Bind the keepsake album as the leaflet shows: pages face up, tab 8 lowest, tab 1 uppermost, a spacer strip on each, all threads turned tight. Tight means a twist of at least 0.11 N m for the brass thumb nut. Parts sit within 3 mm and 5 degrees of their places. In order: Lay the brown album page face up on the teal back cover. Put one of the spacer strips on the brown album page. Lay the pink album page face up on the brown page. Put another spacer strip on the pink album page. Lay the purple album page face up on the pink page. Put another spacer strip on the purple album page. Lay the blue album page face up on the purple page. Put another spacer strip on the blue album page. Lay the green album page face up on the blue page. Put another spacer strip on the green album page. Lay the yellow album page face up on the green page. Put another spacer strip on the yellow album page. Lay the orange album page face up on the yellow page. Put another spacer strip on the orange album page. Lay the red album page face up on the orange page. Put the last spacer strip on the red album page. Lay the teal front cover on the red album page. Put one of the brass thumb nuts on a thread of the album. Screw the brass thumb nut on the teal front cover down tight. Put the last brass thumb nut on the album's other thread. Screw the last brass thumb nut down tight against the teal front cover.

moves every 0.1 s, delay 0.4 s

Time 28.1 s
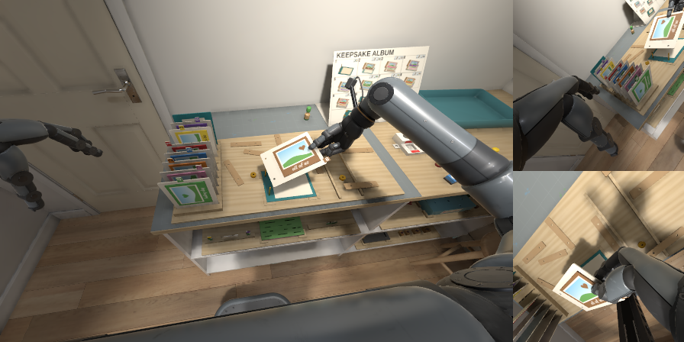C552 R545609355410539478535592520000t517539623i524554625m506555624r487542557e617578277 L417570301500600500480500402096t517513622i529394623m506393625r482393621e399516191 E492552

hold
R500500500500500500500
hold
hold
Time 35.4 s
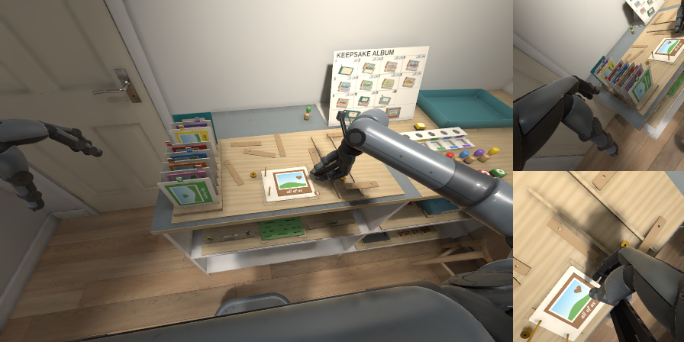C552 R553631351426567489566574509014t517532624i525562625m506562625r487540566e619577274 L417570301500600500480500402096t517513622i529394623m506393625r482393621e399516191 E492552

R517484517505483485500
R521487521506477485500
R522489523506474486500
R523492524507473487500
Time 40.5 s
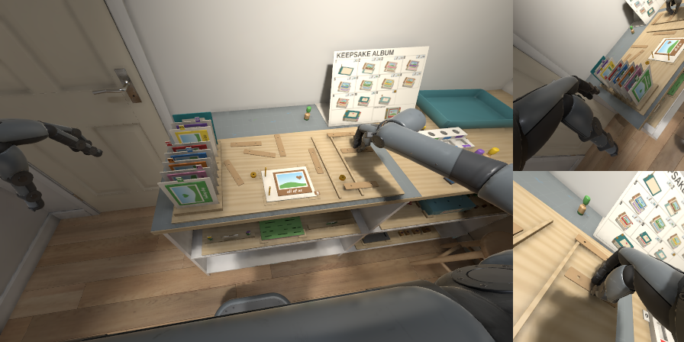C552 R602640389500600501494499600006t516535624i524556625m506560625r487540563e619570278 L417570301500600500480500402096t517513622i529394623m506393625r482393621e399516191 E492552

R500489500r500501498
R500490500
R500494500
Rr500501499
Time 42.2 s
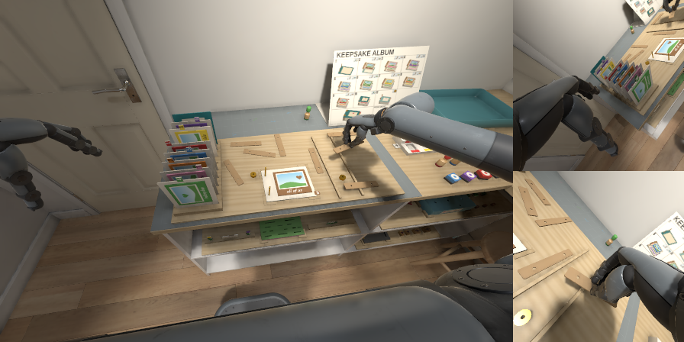C552 R583623379500600501453500588006t516535624i524556625m506560625r487542557e623557274 L417570301500600500480500402096t517513622i529394623m506393625r482393621e399516191 E492552

R450503474499467500500
R450503475499469501500e488516520
R452503476499472501500
R456503477500476500500
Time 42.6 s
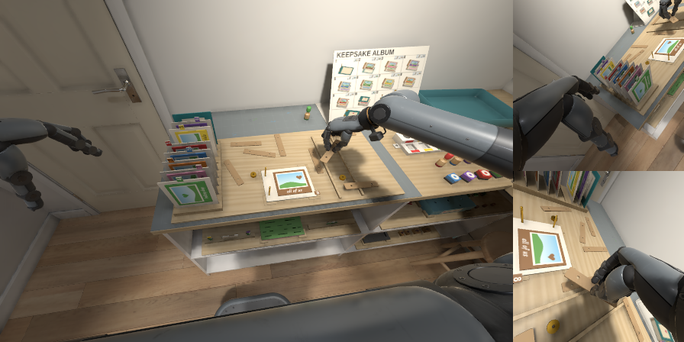C552 R560620366500600500415500553006t516535624i524556625m506560625r487542557e621560278 L417570301500600500480500402096t517513622i529394623m506393625r482393621e399516191 E492552

R458503477500481500500
R461502479500485501500
R465502481499487501500
R474501486499491500500
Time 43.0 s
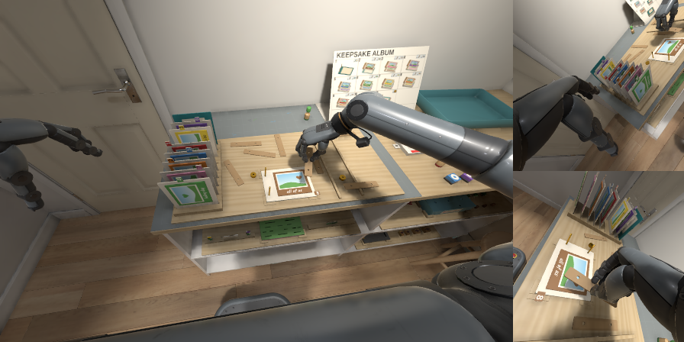C552 R541622357500600500401500516006t516535624i524556625m506560625r487542557e617566284 L417570301500600500480500402096t517513622i529394623m506393625r482393621e399516191 E492552

R482501491500495500500
R491501496500497501500
hold
R501499500500500500500
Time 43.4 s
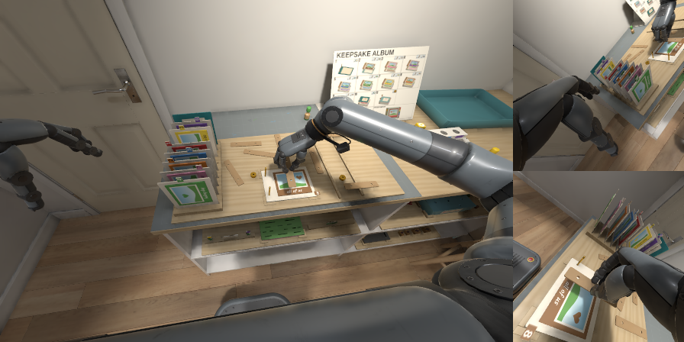C552 R524623347500600500400500491006t516535624i524556625m506560625r487542557e611572290 L417570301500600500480500402096t517513622i529394623m506393625r482393621e399516191 E492552

hold
hold
hold
R494500499
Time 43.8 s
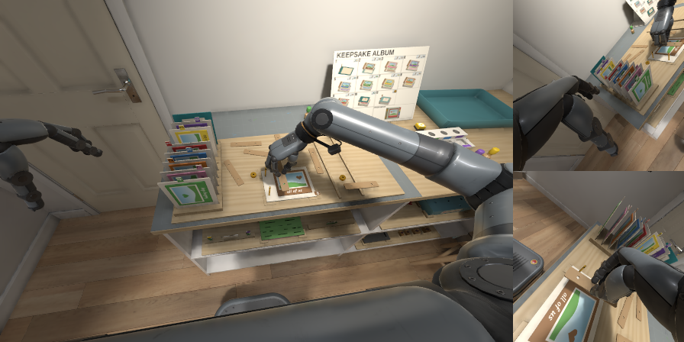C552 R519623345500600500401500485006t516535624i524556625m506560625r487542557e609573292 L417570301500600500480500402096t517513622i529394623m506393625r482393621e399516191 E492552

R489501499500501501500
R483501498500502501500
R480501498500502501500
R481501498
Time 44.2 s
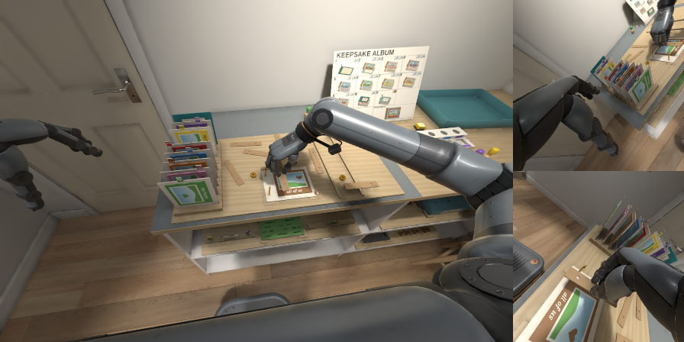C552 R519623345500600500401500486006t516535624i524556625m506560625r487542557e609573292 L417570301500600500480500402096t517513622i529394623m506393625r482393621e399516191 E492552

R487502499
R492502499
R496501500e499498502
hold
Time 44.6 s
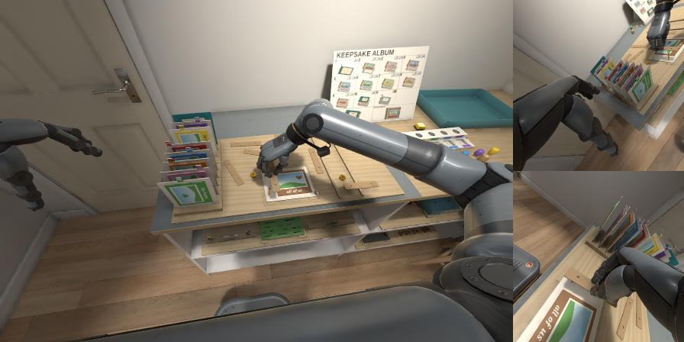C552 R512623344499600500401499488006t516535624i524556625m506560625r487542557e607575295 L417570301500600500480500402096t517513622i529394623m506393625r482393621e399516191 E492552

hold
hold
hold
hold
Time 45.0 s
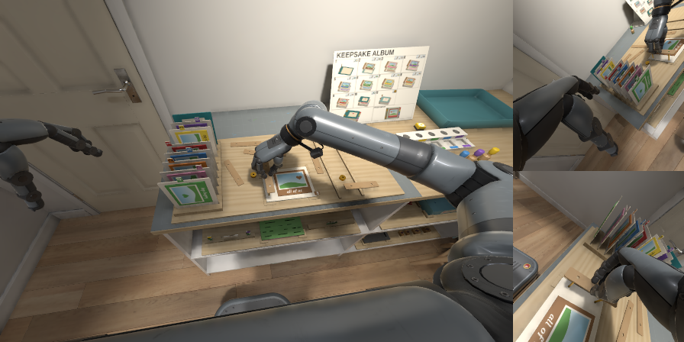C552 R508624344498600500401498488006t516535624i524556625m506560625r487542557e604576297 L417570301500600500480500402096t517513622i529394623m506393625r482393621e399516191 E492552

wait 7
R500501500
R500502500
R500503500
R500504500
R500505500
R500505500
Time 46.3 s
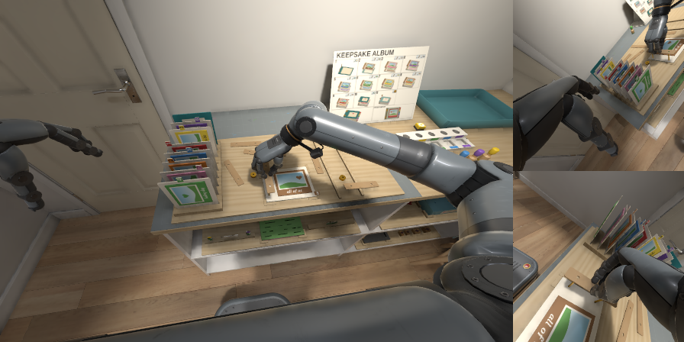C552 R509625344498600500401498488006t516535624i524556625m506560625r487542557e604576297 L417570301500600500480500402096t517513622i529394623m506393625r482393621e399516191 E492552

R500505500
R501505500
R501504500
R500502500
